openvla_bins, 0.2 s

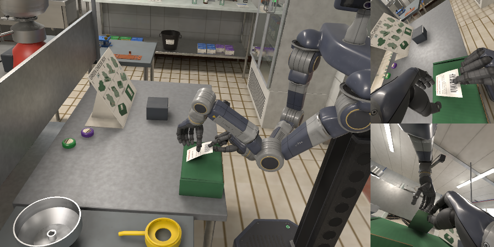R 104 91 1209, -97 24 3, -23 -89 -38, 0, tips 15 42 124, 16 53 125, 6 45 63, -10 43 56, -22 42 51. L 35 82 1173, 5 93 37, 42 31 -85, 47, tips 15 -16 124, 21 -78 125, 4 -78 125, -13 -79 121, -28 -80 109. Base. Camera 840, 6 -85 -53

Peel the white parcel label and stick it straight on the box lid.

128 128 128 128 128 128 1 128 128 128 128 128 128 128 128 128 128 128 128 128 128 128 128 144 138 128 128 128 124 128 128 128 128 128 128 128 128 128 128 128 128 128 128 128 128 128 128
